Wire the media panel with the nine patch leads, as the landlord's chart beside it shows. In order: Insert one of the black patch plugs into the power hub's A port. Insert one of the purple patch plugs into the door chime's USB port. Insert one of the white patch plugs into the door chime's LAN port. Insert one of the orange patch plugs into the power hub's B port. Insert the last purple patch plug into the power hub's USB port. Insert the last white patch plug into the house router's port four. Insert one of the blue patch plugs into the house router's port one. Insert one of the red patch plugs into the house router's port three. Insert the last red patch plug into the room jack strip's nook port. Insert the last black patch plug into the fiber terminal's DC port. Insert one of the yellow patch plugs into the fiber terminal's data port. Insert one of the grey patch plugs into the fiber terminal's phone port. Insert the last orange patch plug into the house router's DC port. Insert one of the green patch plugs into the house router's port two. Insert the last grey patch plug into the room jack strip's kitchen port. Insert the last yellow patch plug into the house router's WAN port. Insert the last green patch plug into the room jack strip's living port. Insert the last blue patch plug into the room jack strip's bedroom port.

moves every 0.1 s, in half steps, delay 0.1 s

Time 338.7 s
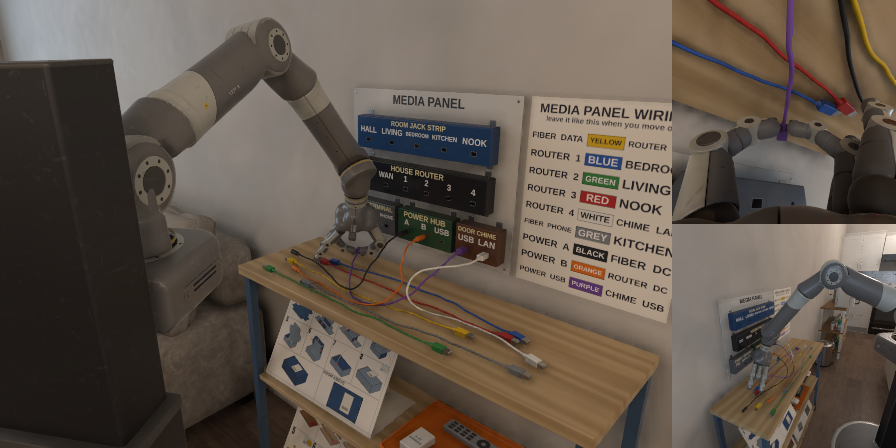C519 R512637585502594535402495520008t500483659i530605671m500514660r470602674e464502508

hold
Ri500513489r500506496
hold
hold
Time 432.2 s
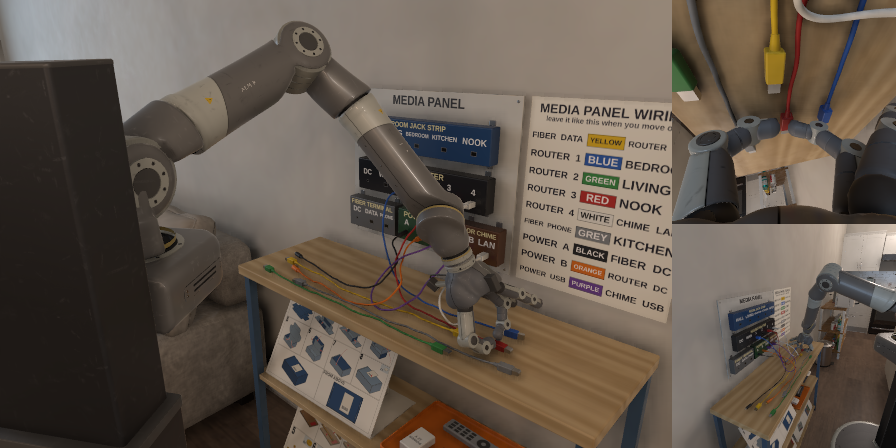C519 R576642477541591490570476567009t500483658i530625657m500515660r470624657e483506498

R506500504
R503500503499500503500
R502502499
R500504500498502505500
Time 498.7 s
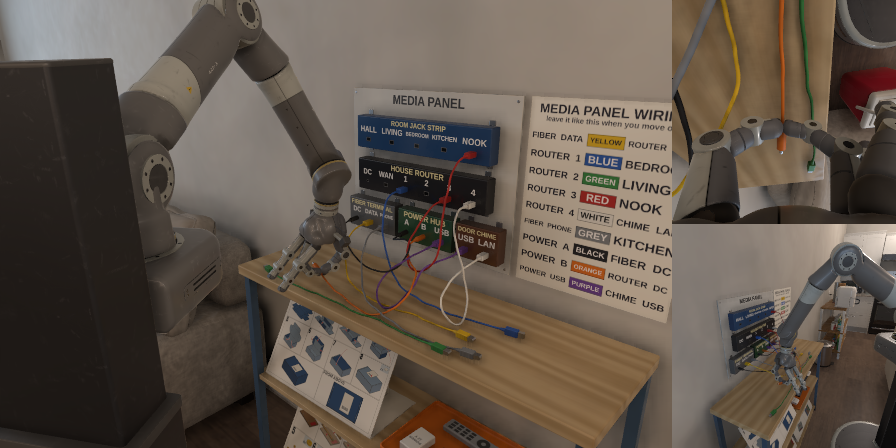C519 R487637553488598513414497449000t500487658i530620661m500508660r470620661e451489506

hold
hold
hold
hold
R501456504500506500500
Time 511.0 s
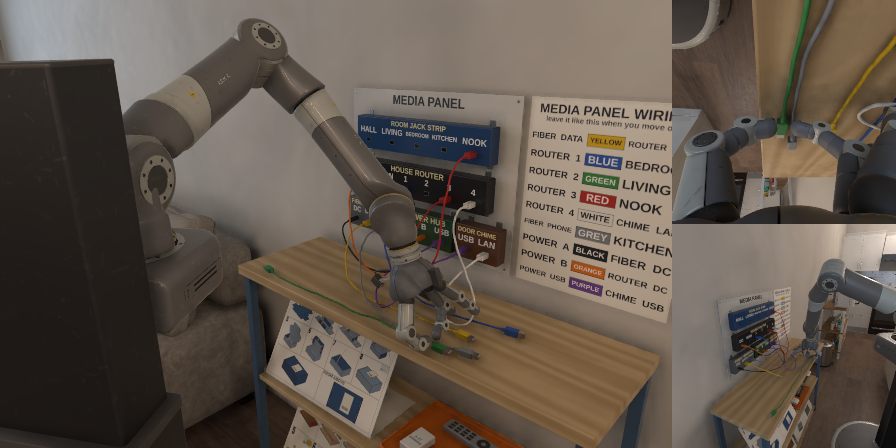C519 R545643479528594481567495574016t500480658i530624657m500518660r470624657e462504510

R500506500
hold
hold
Rt500505500m500496501
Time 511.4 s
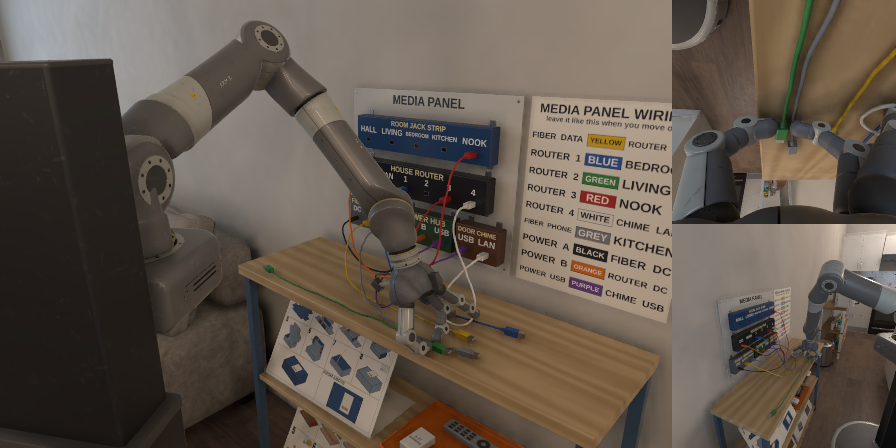C519 R545645479529594481567494574015t500480658i530624657m500518659r470624657e463505510

hold
Rm500500501
Rt500504500m500502501
Rt500501499m500496499
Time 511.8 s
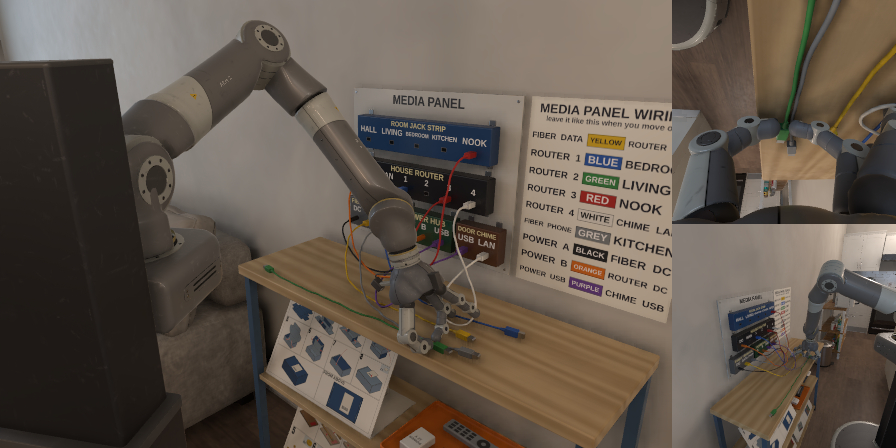C519 R545645479529594481567494574010t500483658i530624657m500516660r470624657e463505510

Rt500506496i500495504m500486494r500494505
Rt500511492i500493506m500478488r500493506
Rt500514491i500492506m500476486r500492506
R497498499i500492506m500476486r500492506
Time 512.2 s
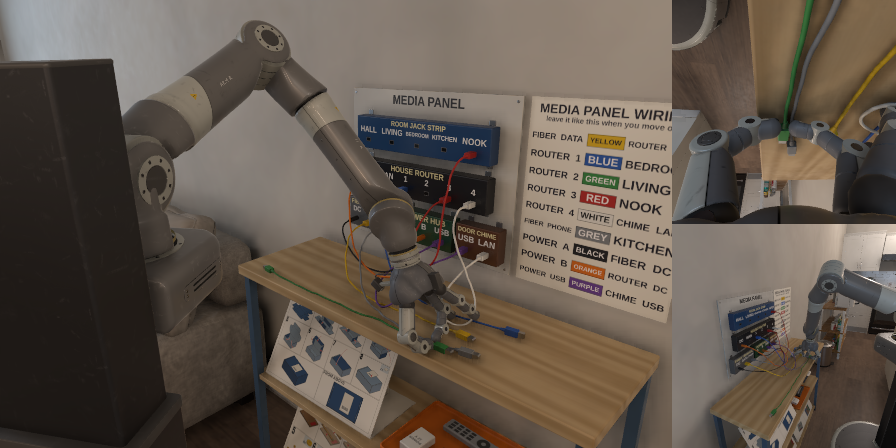C519 R545645479529594481567494574009t500484658i530621660m500516659r470620661e463505510

R497490499i500492506m500475486r500492506
R499480498t500515490i500492506m500475485r500492505
R499476498t500516490i500492505r500492505
R500476500t500513492i500492505m500479488r500492505
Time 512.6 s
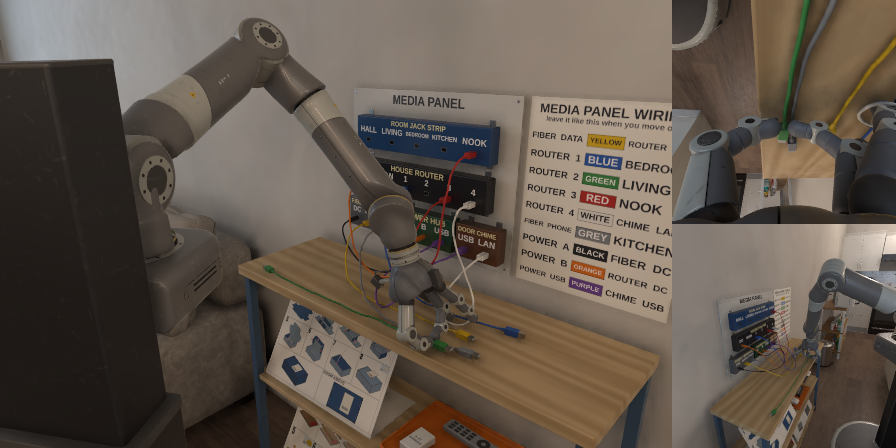C519 R545642479529594481567494574008t500484659i530613665m500515660r470610668e462503510

R500476500t500510494i500492505m500484492r500492505
R500480500t500508495i500492505m500487494r500492504
Ri500492504r500492504
Rt500509495i500492504
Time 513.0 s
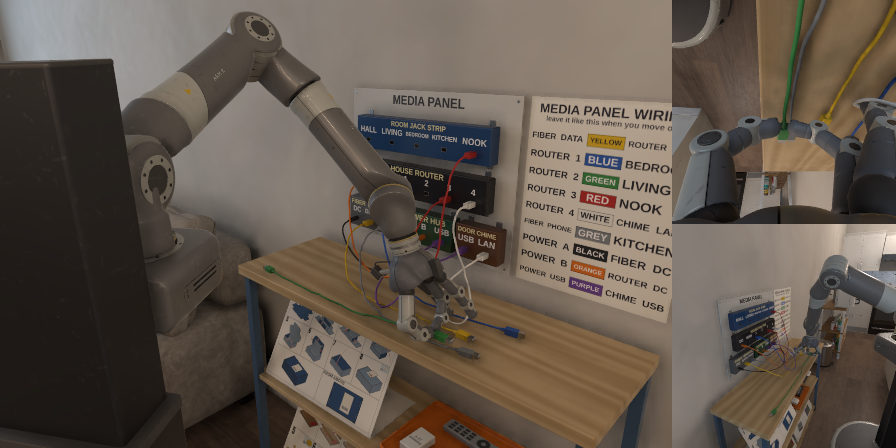C519 R545637479529594481567494574008t500484659i530604672m500515660r470600674e459501510

Ri500493504r500496502
hold
hold
Ri500514492r500514492
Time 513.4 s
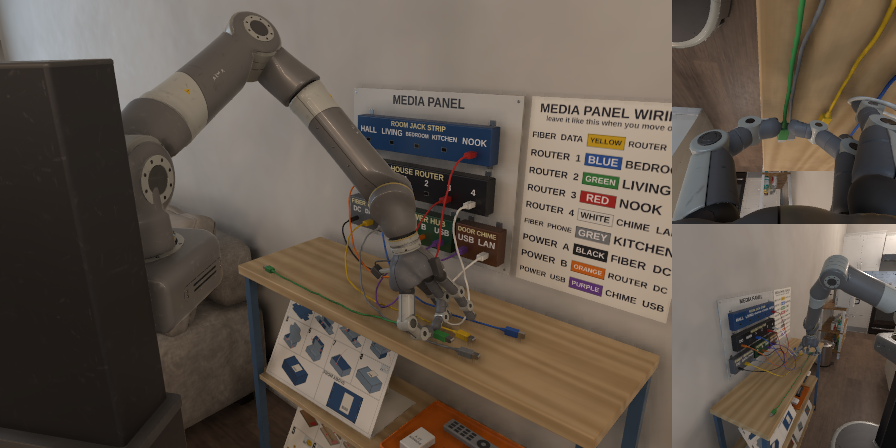C519 R545637479529594481567495574008t500484659i530596676m500515661r470595676e459501510

Rr500515492
Ri500515491r500515491
Ri500514490r500514490
Ri500514490r500514490
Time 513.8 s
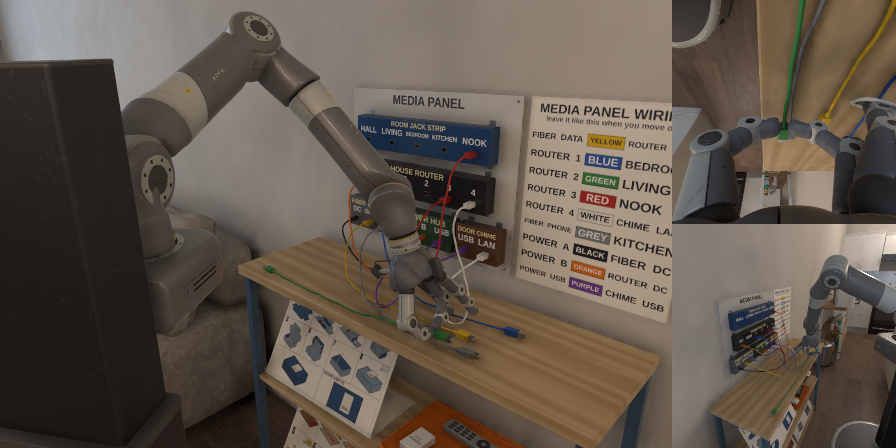C519 R545637479529594481567495574008t500484659i530609668m500515661r470609669e459501510

Ri500511491r500511492
Ri500508493r500508493
hold
hold
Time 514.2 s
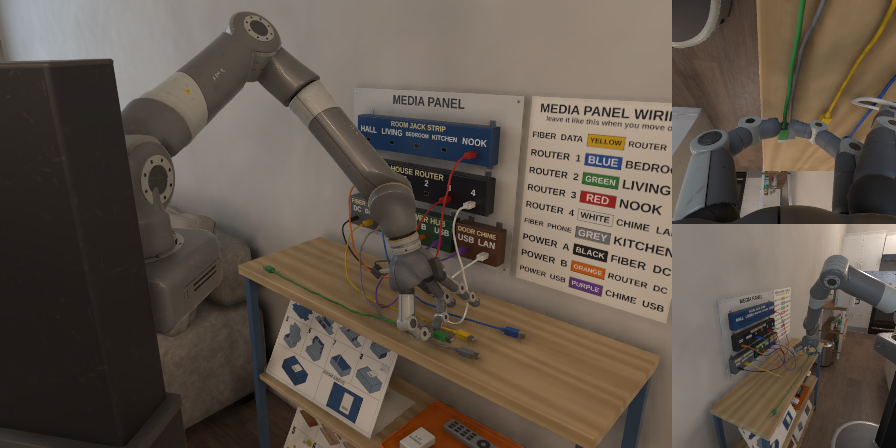C519 R545637479529594481567495574008t500484659i530622659m500515661r470624658e459501510

R500454500e480472493
R500408500e457448489
R499388503e447444486
R499392503e446450487
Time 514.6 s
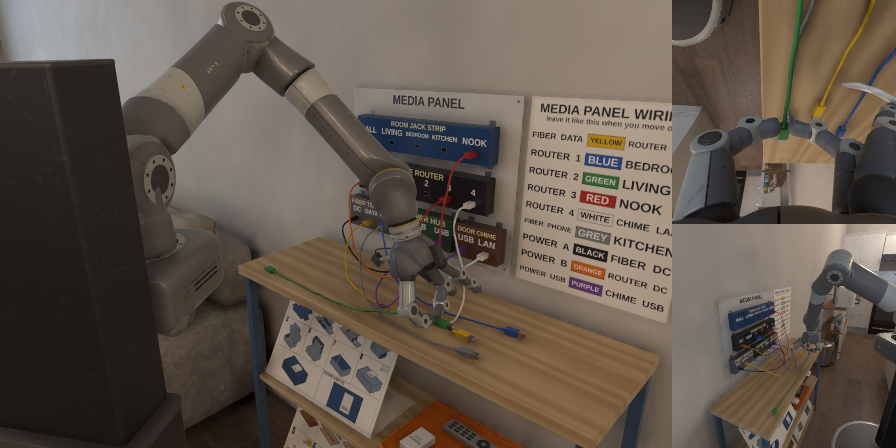C519 R545627479529594481567494574008t500484659i530623658m500515661r470626655e455495509

R501394504e447454486
R501392502e451458485
R499392503e454460481
R500392504e457462478
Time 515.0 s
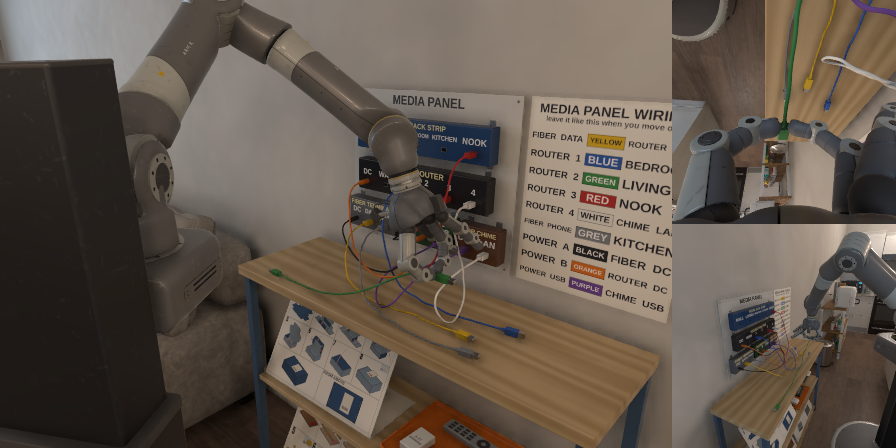C519 R545604480529594481567494574008t500484659i530623658m500515661r470626655e443484505

R500392504e458464475
R498394507498498501500e462466474
R495406521498486501500
R492424535498476501500
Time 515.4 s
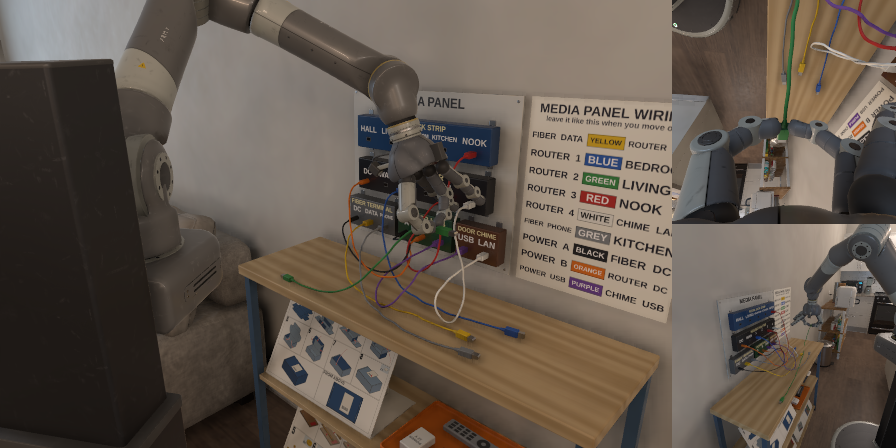C519 R544580481529594482566494575008t500484659i530623658m500515661r470626655e434475499

R487454544498470501500
R486482548500464500500
R486496548500462500500
R488498546498464501500e490478474
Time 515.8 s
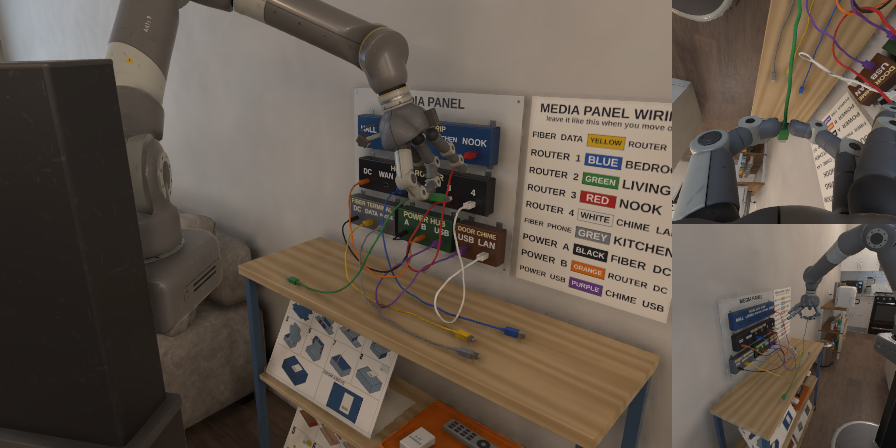C519 R542569490533594488548494588008t500484659i530623658m500515661r470626655e427469493

R486500548500464500500
R486500548500464500500
R486500548500464500500
R486500548501464497500
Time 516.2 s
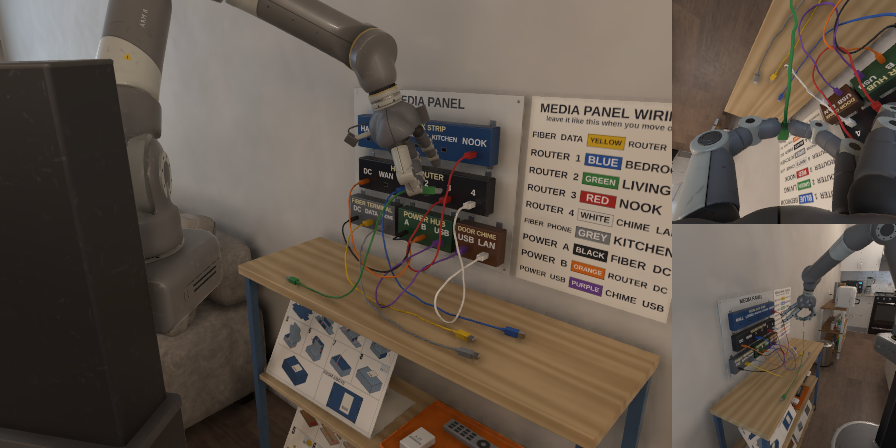C519 R539569501535594497521495598008t500484659i530623658m500515661r470626655e426465487

R484500547502464499500
R486500546500464500500
R489502549500464500500e515484477
R490508551502464499500
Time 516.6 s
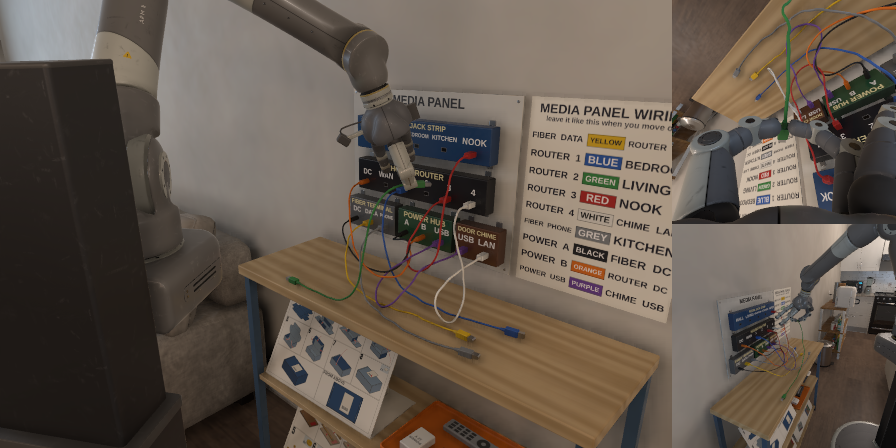C519 R536569512535593507493495600008t500484659i530623658m500515661r470626655e426462483

R493514548502464499500
R495520549502464499500
R499528554502464499500
R504534554500464500500
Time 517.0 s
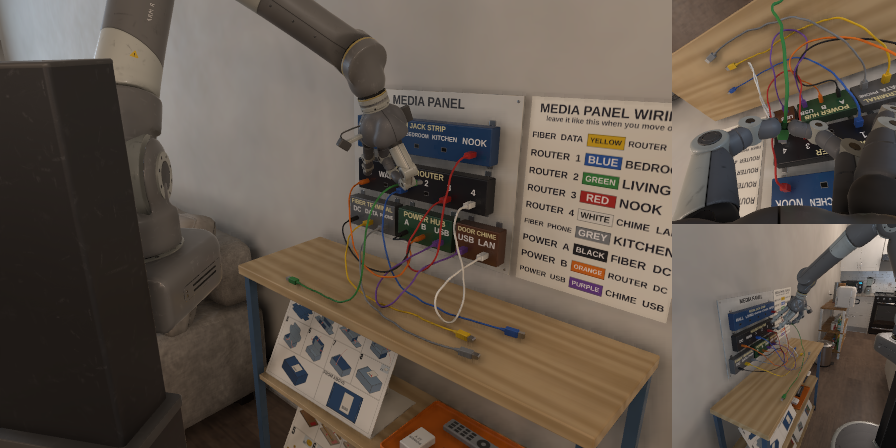C519 R534572523532593516466495594008t500484659i530623658m500515661r470626655e431460480

R504538554500462500500
R504540554502462499500
R510542558502464499500
R517544562502466499500
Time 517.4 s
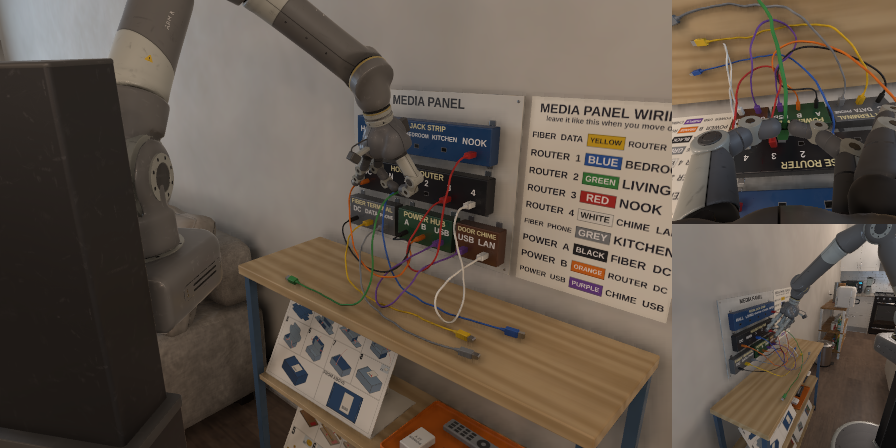C519 R534581536527593524441496580008t500484659i530623658m500515661r470626655e440464484

R529538559503476501500
R538528549503490501500
R529516532502496499500
R514506514
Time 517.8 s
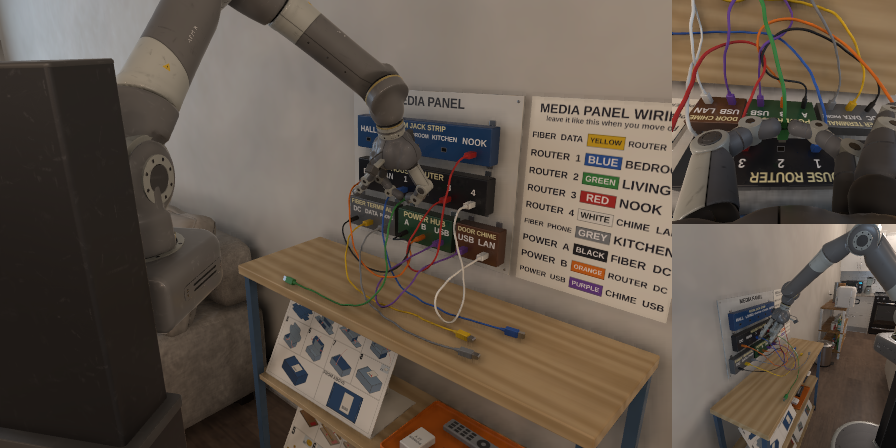C519 R540589549521593529427495569008t500484659i530623658m500515661r470626655e450472491

hold
R502500499
hold
hold
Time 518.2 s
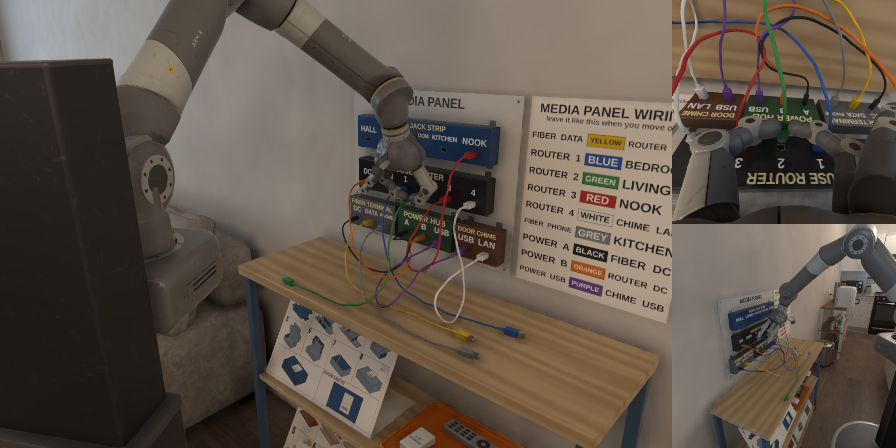C519 R542590550522593529427496568008t500484659i530623658m500515661r470626655e451474493

hold
hold
hold
R510492509
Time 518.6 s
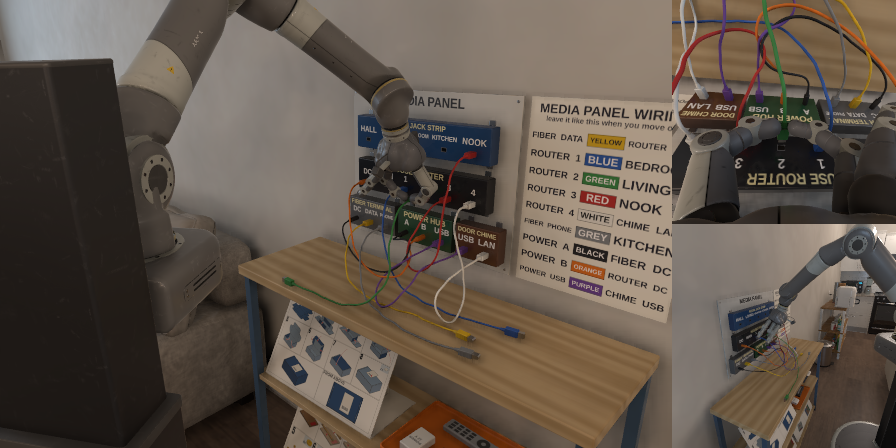C519 R542590551522593530427496568008t500484659i530623658m500515661r470626655e451474493

R519488516503500501500
R519494516
R513502512e513508501
R508504510
